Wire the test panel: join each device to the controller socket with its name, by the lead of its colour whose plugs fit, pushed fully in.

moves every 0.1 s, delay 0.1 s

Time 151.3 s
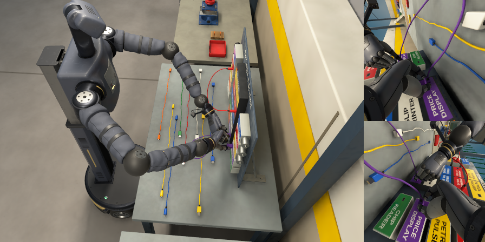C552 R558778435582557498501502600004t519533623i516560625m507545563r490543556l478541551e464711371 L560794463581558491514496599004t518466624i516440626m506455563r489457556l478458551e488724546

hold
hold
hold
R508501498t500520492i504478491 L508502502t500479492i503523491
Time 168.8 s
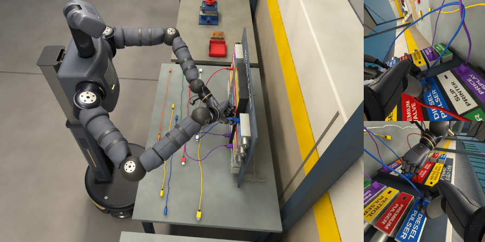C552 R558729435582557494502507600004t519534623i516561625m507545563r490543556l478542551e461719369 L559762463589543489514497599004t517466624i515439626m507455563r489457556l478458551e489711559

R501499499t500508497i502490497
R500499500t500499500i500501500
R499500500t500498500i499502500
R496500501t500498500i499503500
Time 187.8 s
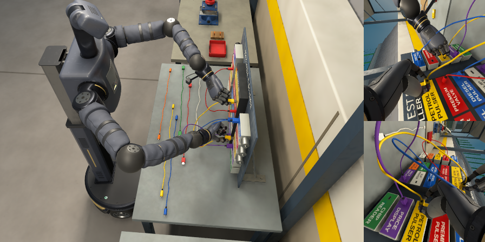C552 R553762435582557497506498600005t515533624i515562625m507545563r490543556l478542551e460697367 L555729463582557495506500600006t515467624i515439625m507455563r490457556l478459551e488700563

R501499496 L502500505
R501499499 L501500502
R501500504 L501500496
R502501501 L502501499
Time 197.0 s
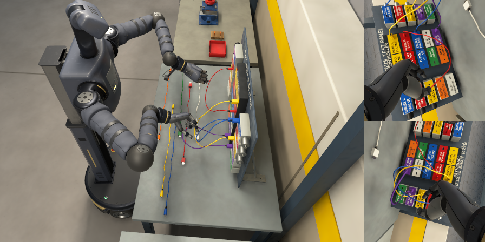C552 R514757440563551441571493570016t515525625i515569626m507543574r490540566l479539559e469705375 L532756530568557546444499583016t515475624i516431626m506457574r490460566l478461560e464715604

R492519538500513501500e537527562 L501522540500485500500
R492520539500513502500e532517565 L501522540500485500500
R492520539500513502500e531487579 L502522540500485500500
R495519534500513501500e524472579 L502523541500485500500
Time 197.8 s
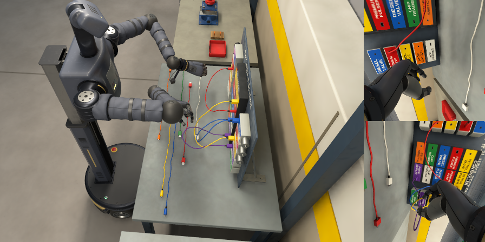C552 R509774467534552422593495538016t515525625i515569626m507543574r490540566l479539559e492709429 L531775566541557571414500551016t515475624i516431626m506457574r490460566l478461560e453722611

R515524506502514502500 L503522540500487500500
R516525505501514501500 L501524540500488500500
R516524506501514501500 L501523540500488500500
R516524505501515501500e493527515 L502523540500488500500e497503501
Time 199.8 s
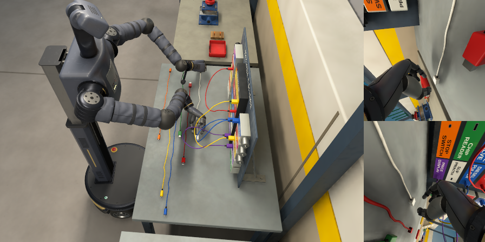C552 R523804473494557418600500492016t515525625i515569626m507543574r490540566l479539559e483740444 L532804607515557581402500518016t515475624i516431626m506457574r490460566l478461560e448729613

R500517500500497500500e490518499 L500517500500505500500
R499512500e492514500 L500512500
R499508500e494509500 L500508499
R500504499
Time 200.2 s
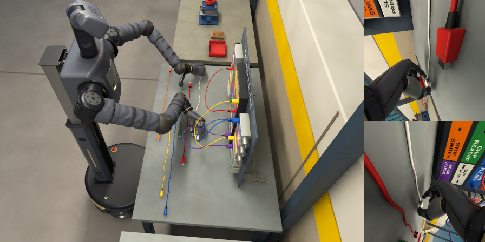C552 R523810473496558418600500496016t515525625i515569626m507543574r490540566l479539559e479748443 L532810607520557579403500525016t515475624i516431626m506457574r490460566l478461560e447732612

hold
hold
hold
Rt500507500i500493500 Lt500494500i500506500
hold
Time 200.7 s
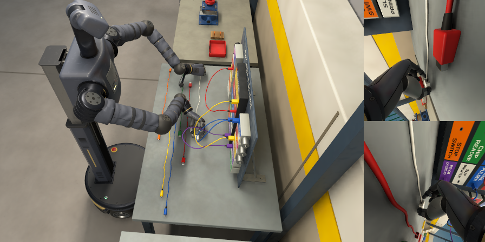C552 R523811473496558418600500496015t515525625i515568626m507543574r490540566l479539559e478749443 L532811607520557579403500525016t515475624i516432626m506457574r490460566l478461560e448732612

Rt500506499i500492499 L500500500t500494500i500506500
Rt500506499i501492499 Lt500495500i500506500
Rt500504499i501495499 Lt500500499i500503500
Rt501510497i502490497m500500498r500500498l500500498 Lt501494498i501507497m500500499r500500499l501500499
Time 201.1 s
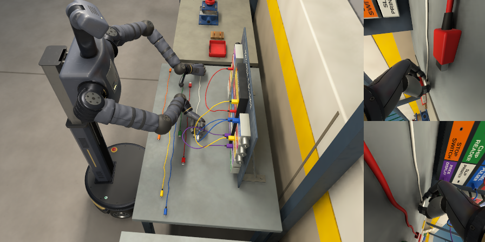C552 R523811473497558418600500496006t515531625i516561626m507543574r490540566l479539559e478749443 L532811607520557579403500525007t515469625i515438626m506457574r490460566l478461560e448732612

Rt501516495i502485494m500500497r500500497 Lt501488496i502512495m500500497r500500497l501500497
Rt501517495i502484494m500500497l501500497 Lt502483495i503515494
R500498501m500500497r500500497 L500498500m500500497r500500497l501500497
R500495502t502516495m500500497r500500497l501501498 L499496499i502513496m500500497r500500497l501499497
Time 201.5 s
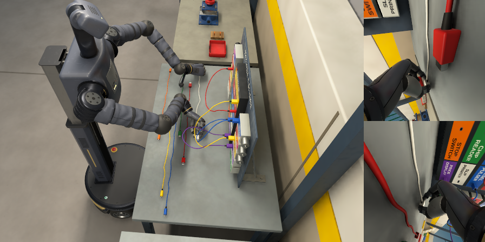C552 R523811473496558418600500496005t515532624i515560625m507544571r490540563l479539557e478749443 L532811607520557579403500525006t515469624i516440625m506456572r490460564l479461557e448732612

R499490503500499500500m500500497r500500497l500500498e499503497 L499492497m500500497r500500497
R497484503500498500500e499504493 L500487496500501500500m500500497r500500497l500500498
R494477503500496500500m500500497r500500497l500500498e502500488 L501485492500503500500i502514495m500500497r500500497l500500498
R491470503500492499500e510486485 L501485488500505500500
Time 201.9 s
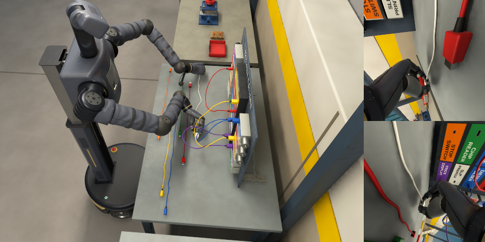C552 R522806474498558418600500498005t515532624i515560625m507544568r491540560l479539554e478749442 L532807605521557579403500526005t515468624i516439625m506456568r490460560l479460554e447731613

R487465504500488499500m500500497r500501497l500501498e522462486 L503487484500509500500m500500497r500499498l500499498
R483463502500485500500e526447487 L505491481500512500500
R479462499499483501500m500501498l500501498e522446487 L507494478500515500500
R477461498499482501500r499501499l500501499e516451485 L509495476500516500500i501514495m500499498r499499499l500499499
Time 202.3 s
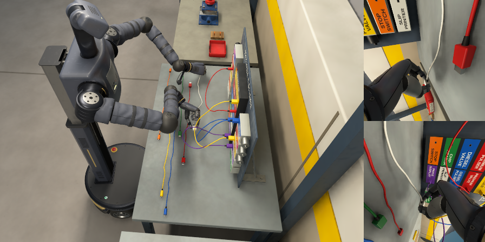C552 R517791476515558420598499517005t515532624i515560625m507544564r491541557l479540552e486736436 L534802598532558575408500539005t515468624i517440625m507456565r491459558l479460552e446728614

R477461498500482500500e511457486 L509495474500516500500
R478461498500482500500e507463485 L510496472500516500500
R483463495499482501500m500500499r500502499 L511496470500517500500r500499499
R490465489499482501500 L512496470500517500500
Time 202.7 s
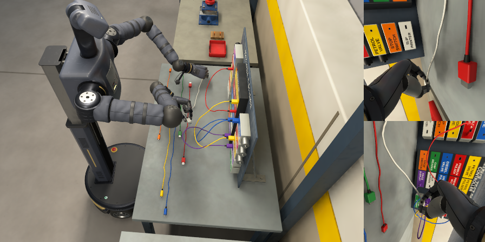C552 R508774475536557427590499544005t515532624i515560625m507545563r490542556l478541551e491717429 L540800586549557566420500560006t515468624i516440625m507455563r490459557l478459551e447727614

R500470480500482500500 L512496469500516500500
R510476472500481500500 L512496469500516499500
R519484467500482500500 L512496468500517499500
R526494465500482500500 L512496469499516500500
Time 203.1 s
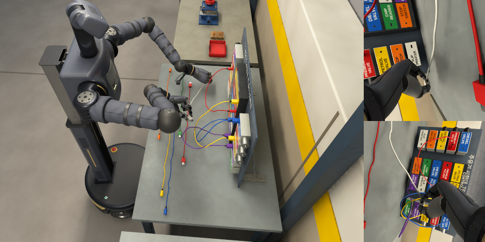C552 R510762466555557439574500567005t515532624i515560625m507545563r490543556l478541551e489703412 L545799573564557552437500577006t515468624i516440625m507455563r490458556l478459551e449727612

R531505467500482500500 L512496470499516500500e511496494
R535515471500483500500e469500445 L512496471500516500500
R538522474500483500500e469515453 L512497472500517500500
R540527475500483500500e473518464 L512497473500517500500
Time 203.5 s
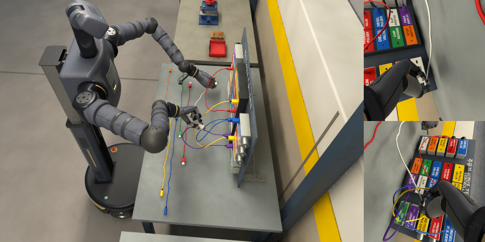C552 R525766454569557455555500583005t515532624i515560625m507545563r490543556l478541551e478698387 L551797559574557535457500590006t515468624i516440625m507455563r490458556l478459551e454726610

R540528479500484500500 L511496475500516500500
R538525487500484500500 L511496477500516500500
R534520499500483501500 L510498480500516500500
R531514513500483501500 L508498482500516500500
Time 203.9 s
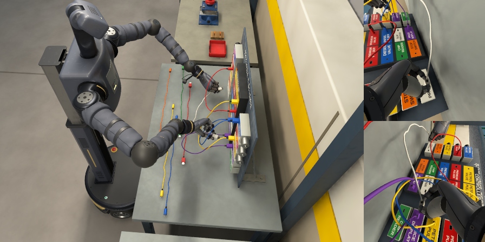C552 R541776447577557472534500594005t515532624i515560625m507545563r490543556l478541551e470704376 L556796548581557516480500598006t515468624i516440625m507455563r490458556l478459551e459727606

R527507525501484500500 L507498484500516500500
R521502532501486500500 L506498487499514500500
R514499529500489500500 L504499491499510501500
R509498521500493500500 L503499494500507500500
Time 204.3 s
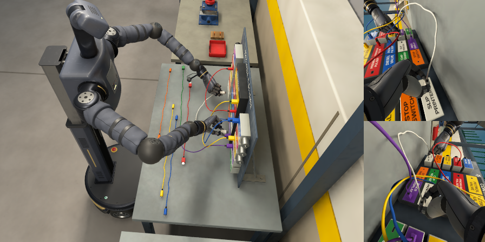C552 R552779459581557490512500599005t515532624i515560625m507545563r490543556l478541551e474707381 L559795541582557499501500600006t515468624i516440625m507455563r490458556l478459551e461730603

R505499512501496500500 L502499496500504500500
R502499506 L500500498500502500500
R500499504
L500500501
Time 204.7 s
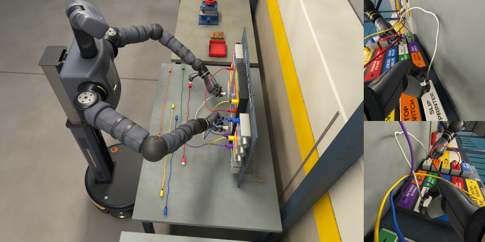C552 R554779463582557495507499600005t515532624i515560625m507545563r490543556l478541551e477708385 L560795539582557494507500600006t515468624i516440625m507455563r490458556l478459551e462731601

R500500503499500500500
hold
hold
hold
R502499500498501500500 L502499500
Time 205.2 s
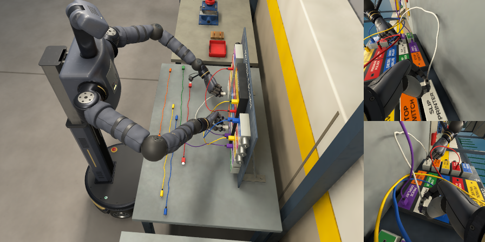C552 R554779463582557495507499600005t515532624i515560625m507545563r490543556l478541551e477708385 L560795539582557494507500600006t515468624i516440625m507455563r490458556l478459551e462731601

R504499500 L505499500499501500500
R505499502e506491508 L506499499
R505499502e505492508 L504500498
R504499499e502495503 L503500501
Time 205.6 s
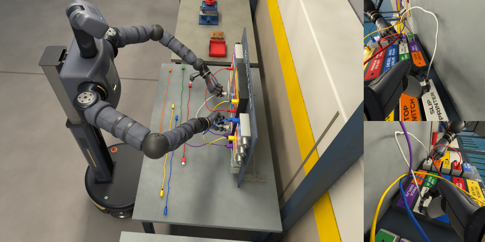C552 R555778464582557494507501600005t515532624i515560625m507545563r490543556l478541550e478706386 L562795538582557493508501600006t515468624i516440625m507455563r490458556l478459551e463732600

R502499496e500498500 L502500505
R503500499499501501500e502498503 L501500501
R504500503 L502500496
R504501500 L502502498
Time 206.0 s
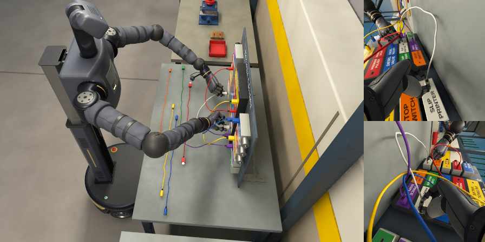C552 R556778463582557493507501600005t515532624i515560625m507545563r490543556l479541551e478706387 L562794539582557493508501600006t515468624i516440625m507455563r490458556l478459551e463732600

R503501496 L503502504
R504500498 L503500503
R505500501 L503500499
R506500501 L505500498
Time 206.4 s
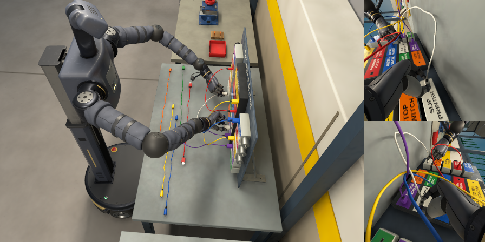C552 R556778463582557493507502600005t515532624i515560625m507545563r490543556l479541551e478706387 L562795539582557493508501600006t516468624i516440625m507455563r490458556l478459551e464732599

R506500499 L506500499
R507500497 L507500502
R508501497 L508501503
hold
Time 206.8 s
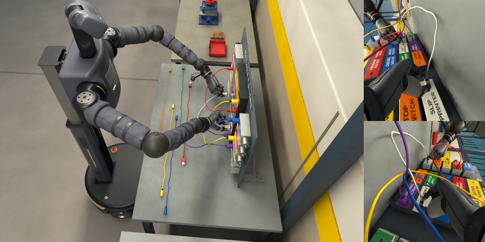C552 R556778463582557494507501600005t515532624i516560625m507545563r490543556l479541550e478706387 L563795539582557493508501600005t518467624i515439625m507455563r490458556l478459551e464732598

hold
Lt498486496r500499499
hold
hold
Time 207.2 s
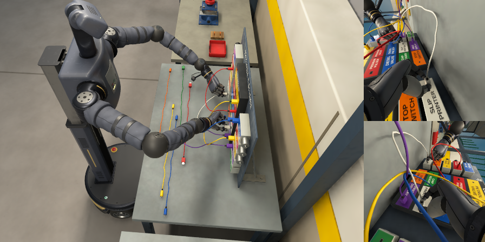C552 R556778463582557494507501600005t515532624i516560625m507545563r490543556l479541550e478706387 L564795539582557493508501600005t518467624i515439625m507455563r490457556l478459551e465732598

hold
hold
Lt497486495
hold
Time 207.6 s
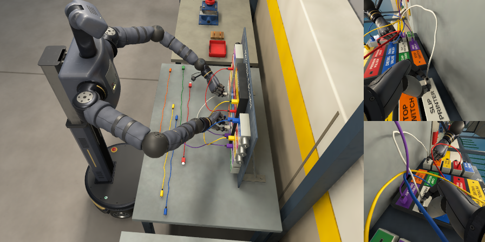C552 R556778463582557494507501600005t516532624i516560625m507545563r490543556l479541550e478706387 L564795539582557493508501600005t517468624i515439625m507455563r490457556l478459551e465732598

hold
hold
hold
hold
